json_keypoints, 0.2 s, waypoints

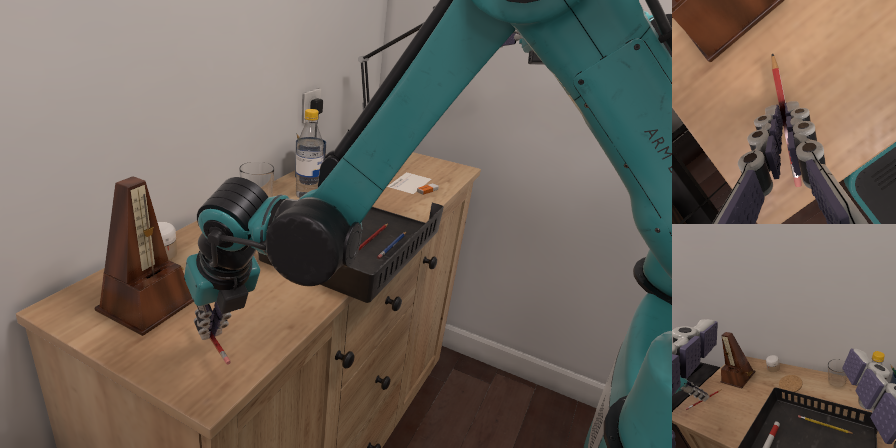R 468 -228 445, 92 39 -7, 36 -89 -29, 116. L 630 205 52, 37 -19 -91, -45 -89 0, 6. Camera 174 667 562, 43 -77 -46, -86 -51 6
{"right": {"points": [358.0, -274.7, 453.3, 443.9, -167.4, 464.7, 492.3, -288.0, 424.7]}, "left": {"points": [585.4, 227.5, 161.0, 624.4, 193.9, 51.9, 635.8, 216.8, 51.9]}}

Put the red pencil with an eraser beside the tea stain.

{"right": {"points": [357.9, -274.8, 453.2, 443.8, -167.5, 464.7, 492.2, -288.2, 424.7]}, "left": {"points": [585.6, 232.0, 137.7, 625.1, 201.4, 28.2, 633.9, 219.3, 28.2]}}
